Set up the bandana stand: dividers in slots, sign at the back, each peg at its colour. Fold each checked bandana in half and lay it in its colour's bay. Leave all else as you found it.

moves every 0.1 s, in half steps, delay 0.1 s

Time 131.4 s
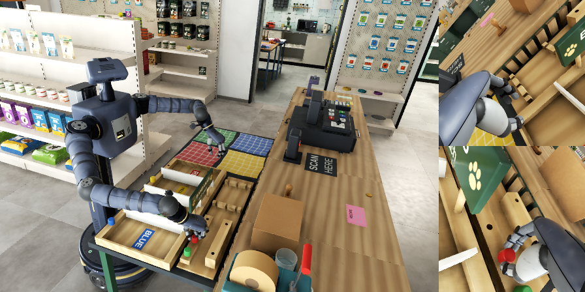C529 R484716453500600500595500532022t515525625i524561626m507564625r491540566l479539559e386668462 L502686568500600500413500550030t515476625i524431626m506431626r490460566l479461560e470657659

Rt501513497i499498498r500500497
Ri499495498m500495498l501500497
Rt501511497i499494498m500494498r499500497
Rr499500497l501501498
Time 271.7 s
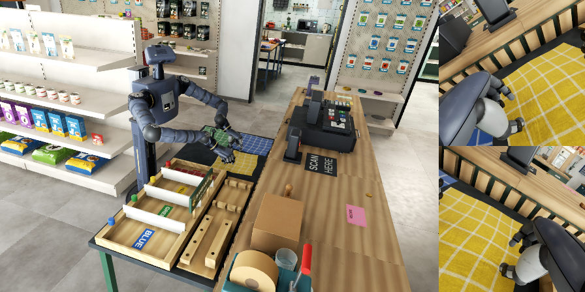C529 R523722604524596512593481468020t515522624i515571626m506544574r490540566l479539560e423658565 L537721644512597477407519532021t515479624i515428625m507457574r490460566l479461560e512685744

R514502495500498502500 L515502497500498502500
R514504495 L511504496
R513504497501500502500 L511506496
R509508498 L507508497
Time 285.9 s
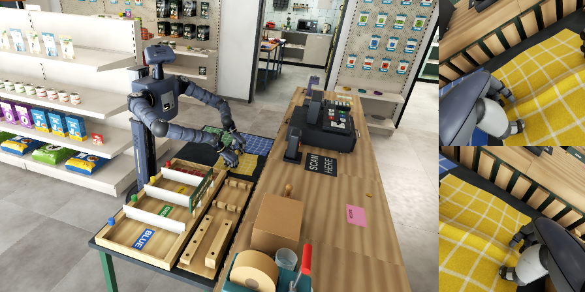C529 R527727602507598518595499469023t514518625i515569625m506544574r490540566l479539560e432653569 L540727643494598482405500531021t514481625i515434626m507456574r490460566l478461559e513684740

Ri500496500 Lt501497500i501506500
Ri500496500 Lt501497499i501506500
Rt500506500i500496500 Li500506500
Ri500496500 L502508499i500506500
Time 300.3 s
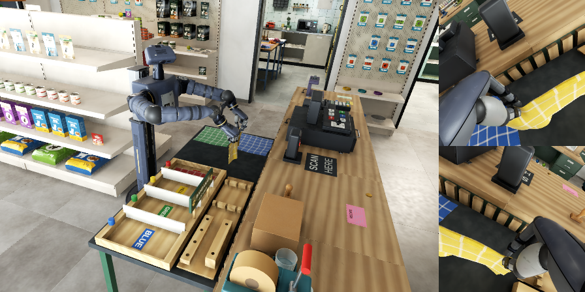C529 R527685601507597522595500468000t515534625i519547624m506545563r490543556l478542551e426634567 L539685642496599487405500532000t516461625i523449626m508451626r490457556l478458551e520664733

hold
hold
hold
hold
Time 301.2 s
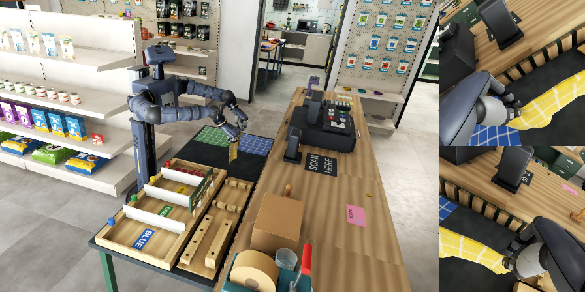C529 R527685602508597522594500467000t515534625i519547624m506545563r490543556l478542551e426634567 L540685642495599488406500534000t516461625i523449626m508451626r490457556l478458551e520664733

R495488513502516499500e501482504 L518486504502516499500e503484513
R494484517502520499500 L521484505502520499500
R491482520502524499500 L525482506505524497500
R493484521504524499500 L526482504505524497500
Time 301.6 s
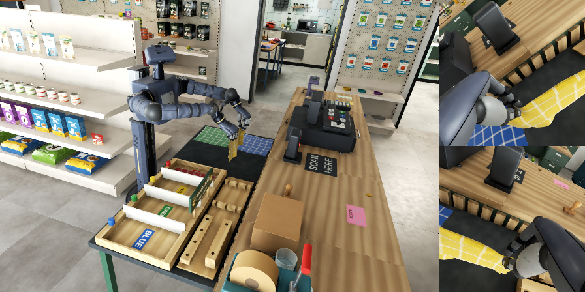C529 R526682605512597523589500455000t515534625i519547624m506545563r490543556l478542551e426631567 L543682643495599490411500545000t515461625i523449626m508451626r490457556l478458551e521661735

R493482521504524499500 L524482502503524497500
R493482523505524497500 L524482502503524497500
R494482525503524497500 L524482504505524497500
R494482525503524497500 L524482502505524497500
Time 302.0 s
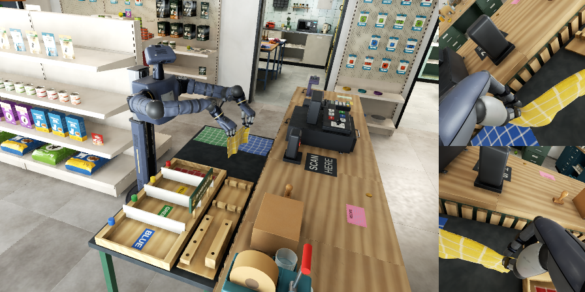C529 R524679609518596523580500439000t515534625i519547624m506545563r490543556l478542551e427628569 L549678643496600494420500560000t515461625i523449626m508451626r490457556l478458551e521659736

R494482525503524497500 L522482501503524497500
R494482525504524499500e518478519 L523482499503524495500
R496482528504524499500 L520482501503524495500
R496482528503524497500 L518482500503524497500
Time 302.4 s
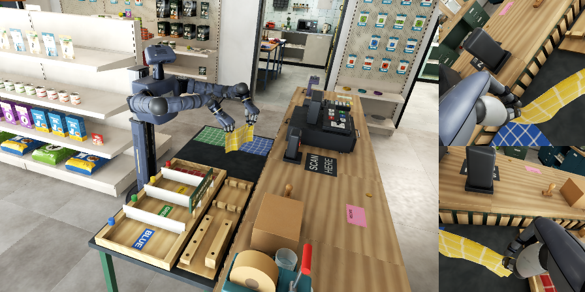C529 R523675614524595522567500426000t515534625i519547624m506545563r490543556l478542551e431625572 L554675644498600498432500573000t515461625i523449626m508451626r490457556l478458551e521656736

R497484528503524497500 L519482498503524497500
R498486524503522497500 L517484498501522496500
R497488520500518498500 L515486497501518496500
R498490516500512498500 L511490498501514496500
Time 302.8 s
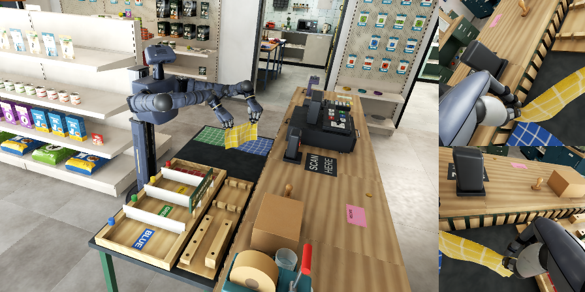C529 R523672620530593519554500416000t515534625i519547624m506545563r490543556l478542551e435622576 L558671644500600500445500584000t515461625i523450626m508451626r490457556l478458551e521654734

R499492512500508498500 L506494499500508498500
L502498500500504500500
hold
hold
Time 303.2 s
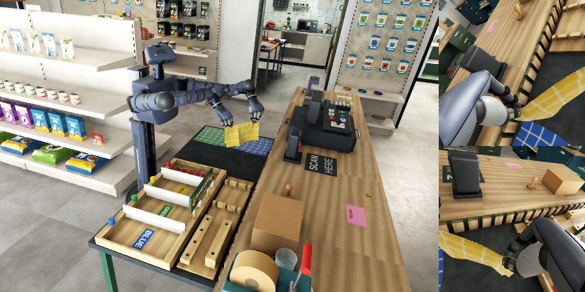C529 R523670622532593518550500413000t515534625i519547624m506545563r490543556l478542551e437620579 L559670643501600500450500587000t515461625i523450626m508451626r490457556l478458551e521653733

hold
hold
hold
hold
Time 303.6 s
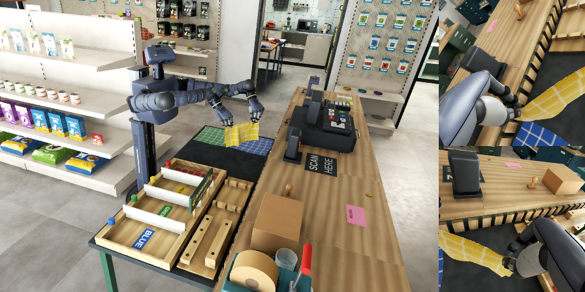C529 R523670622532593518550500413000t515534625i519547624m506545563r490543556l478542551e437620579 L559670643501600500450500587000t515461625i523450626m508451626r490457556l478458551e521653733

B500500495
B500500486
B500500473
L497498495502500499500 B500500461
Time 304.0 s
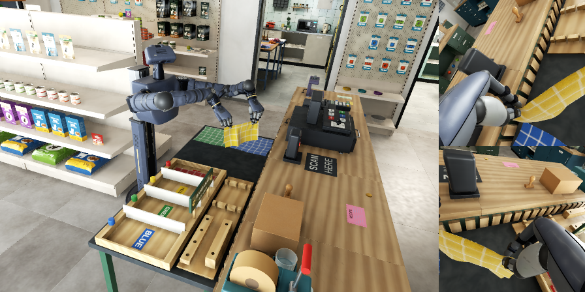C529 R521670619532593517548500412000t515534625i519547624m506545563r490543556l478542551e436620578 L558670640501600500452500588000t515461625i523450626m508451626r490457556l478458551e522653731

R497500495 B500500451
B500500442
B500500434
R498498500500502500500 L498500500 B500500428
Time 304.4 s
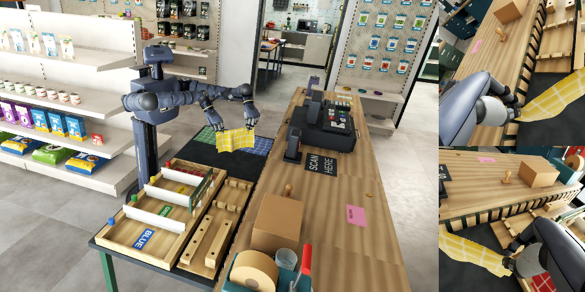C529 R508671601534593512534500406000t515534625i519547624m506545563r490543556l478542551e419620574 L547670615502600501466500594000t515461625i523450626m508451626r490457556l478458551e526653713

L499500498 B500500424
L499500498500502500500 B500500421
R498500500 L498498500 B500500420
B500500422
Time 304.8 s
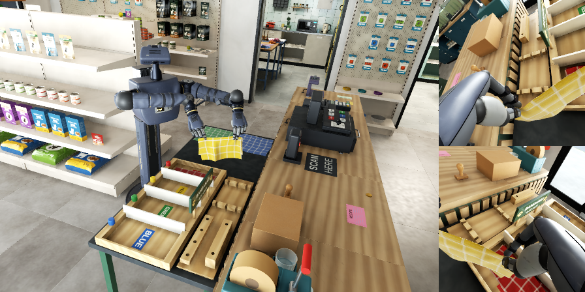C529 R483670578536593504510500401000t515534625i519547624m506545563r490543556l478542551e391620572 L525670583502600501489500599000t515461625i523450625m508450626r490457556l478458551e526653684

B500500425
B500500430
B500500437
B500500446
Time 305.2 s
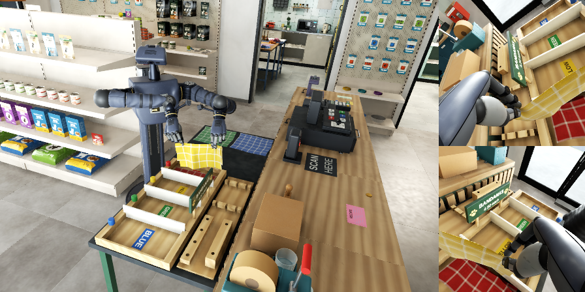C529 R455671562536593496489500401000t515534625i519547624m506545563r490543556l478542551e364620577 L497670558502600500511500599000t514461625i523450625m508450626r490457556l478458551e520653656

L503500503 B500500455
R503500503 B500500466
B500500478
B500500490
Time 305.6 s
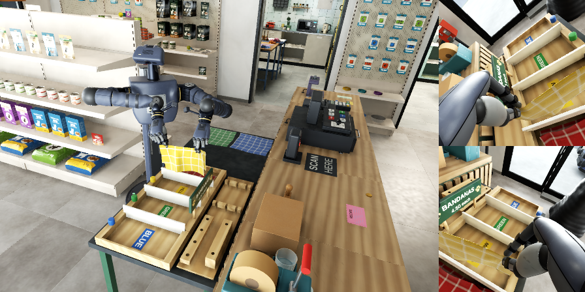C529 R438671556536593491477500403000t515534625i519547624m506545563r490543556l478542551e348620582 L480670547502600500523500597000t514461625i523450625m508450626r490457556l478458551e514653639

R504498501 L505500503500498502500
R504498501500498500500
L502500500
hold
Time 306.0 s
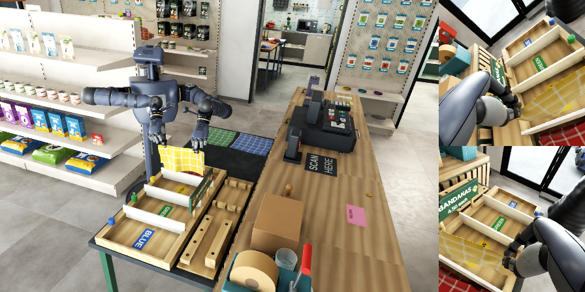C529 R438670556535593491476500403000t515534625i519547624m506545563r490543556l478542551e346620583 L479670547501600500523500597000t514461625i523450625m508450626r490457556l478458551e513653638

hold
hold
hold
hold
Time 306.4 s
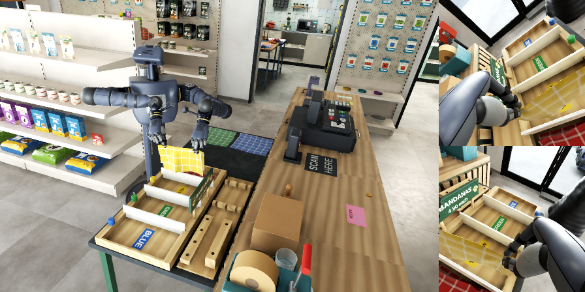C529 R438670556535593491477500403000t515534625i519547624m506545563r490543556l478542551e346620583 L479670547501600500523500597000t514461625i523450625m508450626r490457556l478458551e513653638

hold
hold
hold
R502502500 L500502500
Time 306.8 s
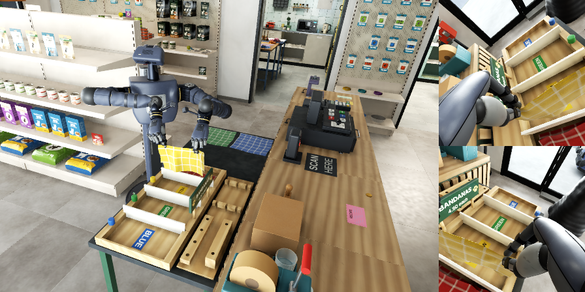C529 R438670556535593491477500403000t515534625i519547624m506545563r490543556l478542551e346620583 L479670547501600500523500597000t514461625i523450625m508450626r490457556l478458551e513653638

R502504500500502500500 L502504499500502500500
R504508501500504500500 L503508495500504500500
R506512499500504500500 L504512493500506500500
R508516500500506500500 L506516491500506500500
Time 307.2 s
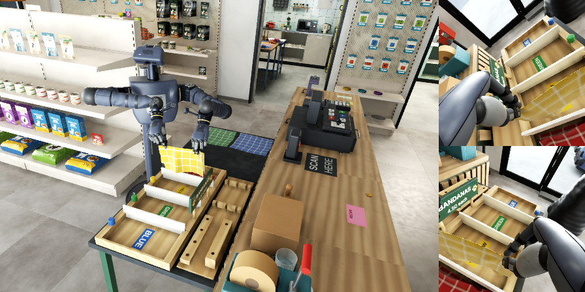C529 R438672556535593491475500403000t515534625i519547624m506545563r490543556l478542551e347621583 L479671546501600500525500597000t514461625i523450625m508450626r490457556l478458551e513654638

R508518500500508500500 L507518489500506500500
R510520500500508500500 L507520489500508500500
R510520500500508500500 L507520489500508500500
R508520500500506500500 L507520489500506500500
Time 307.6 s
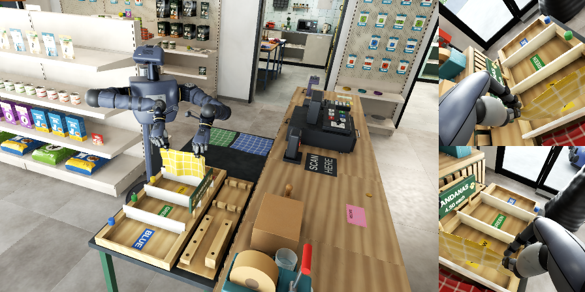C529 R441676556535593489470500405000t515534625i519547624m506545563r490543556l478542551e351622582 L481675544501600500530500595000t514461625i523450625m508450626r490457556l478458551e512655637

R506520499500506500500 L506520491498506500500
R504522499 L503520495
R504522501 L503522497500502500500
R502522500 L502522499
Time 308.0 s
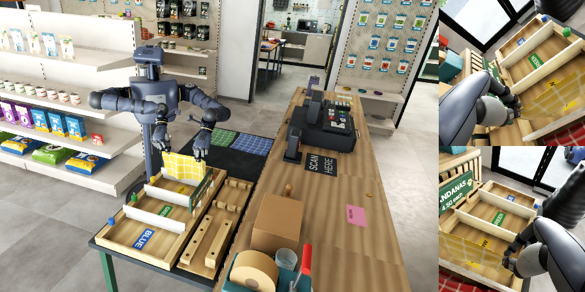C529 R442680555534593488466500406000t515534625i519547624m506545563r490543556l478542551e354625582 L482680542501600499533500594000t514461625i523450625m508450626r490457556l478458551e511657637

R500524500 L500524500
R500526502e504506499 L500524500
R500524502 L500524500
R500520500 L500522500
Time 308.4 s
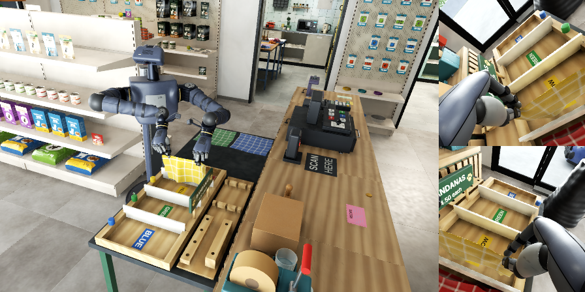C529 R442686555534593488466500406000t515534625i519547624m506545563r490543556l478542551e355627581 L482685542501600500534500594000t514461625i523450625m508450626r490457556l478458551e511660637

R499522498 L498522500
R497520495 L497520497
R497518495 L497518495
R497514493 L497514493
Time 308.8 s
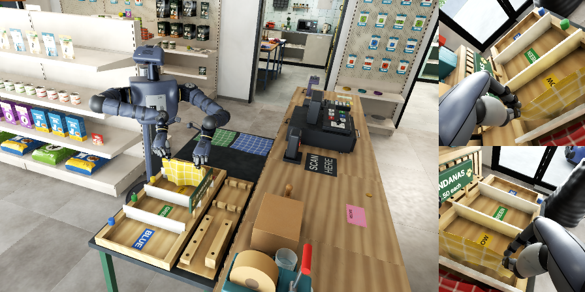C529 R442690555534593488466500406000t515534625i519547624m506545563r490543556l478542551e355629581 L482690541501600500534500594000t514461625i523450625m508450626r490457556l478458551e511662637

R498514491 L498514491
R497514493 L498514491
R497514495 L497514495
R499512498500502500500 L498514500
